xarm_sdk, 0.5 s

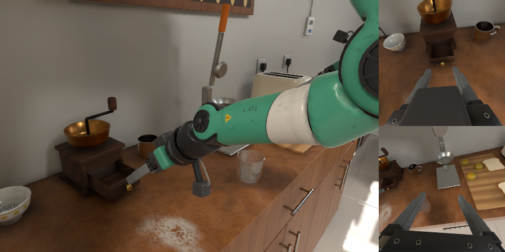R 192 -148 228, 74 20 -64, 6 -97 -24, 80. L 266 270 96, 71 24 -66, 28 -96 -5, 53. Base. Camera -183 450 398, 77 -52 -37, -55 -83 1
right.set_servo_cartesian([191.6, -148.2, 227.5, -159.8, -46.9, -11.7])
right.set_gripper_position(850)
left.set_servo_cartesian([265.7, 270.4, 96.3, -175.9, -48.4, 13.3])
left.set_gripper_position(561)
base.move(0.0, 0.0, 0.0)

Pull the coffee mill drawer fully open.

right.set_servo_cartesian([191.6, -148.2, 227.7, -159.8, -46.9, -11.7])
left.set_servo_cartesian([233.3, 260.5, 145.8, -180.1, -50.1, 15.0])
left.set_gripper_position(593)
base.move(0.0, -0.2, 0.0)
